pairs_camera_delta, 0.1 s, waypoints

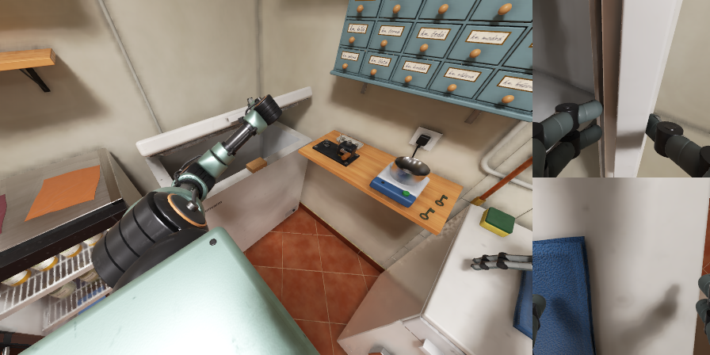R 613 266 430, 0 72 69, -65 -52 55, 126, tips 0 -75 146, 12 74 147, -12 74 147. L -61 -277 773, -28 -28 92, -30 -88 -36, 34, tips 0 26 146, 12 -24 147, -12 -24 147. Camera 1412, 0 -72 -69

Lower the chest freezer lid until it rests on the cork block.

R: position x=+0 y=-1 z=+1 | L: position x=+21 y=+67 z=+29 rotation rx=+5.0 ry=-3.2 rz=+3.3 grip=-17 thumb thumb_x=+0 thumb_y=-9 thumb_z=-3 index index_x=+0 index_y=+0 index_z=+0 middle middle_x=+0 middle_y=+0 middle_z=+0
